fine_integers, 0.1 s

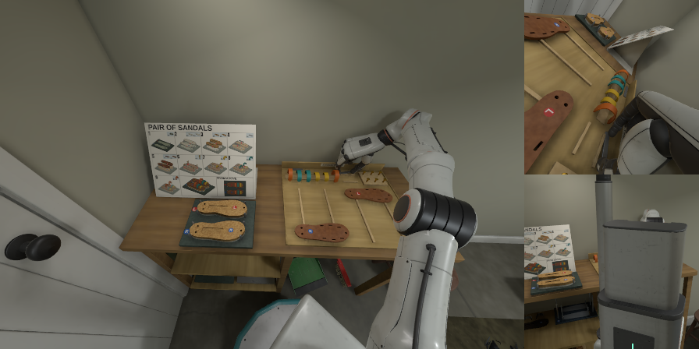R 689 319 832, 12 10 -99, -63 78 0, 25, tips 21 34 176, 22 100 178, 9 61 97, -13 57 87, -30 56 78. Base. Head 43 46. Camera 1 212 1403, 51 47 -72, 68 -73 0
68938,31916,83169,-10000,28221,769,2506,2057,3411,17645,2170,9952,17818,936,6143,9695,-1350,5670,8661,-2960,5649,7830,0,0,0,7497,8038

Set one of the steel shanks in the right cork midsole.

68977,31789,83529,-9996,28255,675,997,2273,5269,17227,2417,8048,17390,936,6143,9295,-1450,5770,8261,-2960,5749,7530,-1,-7,0,7493,8038
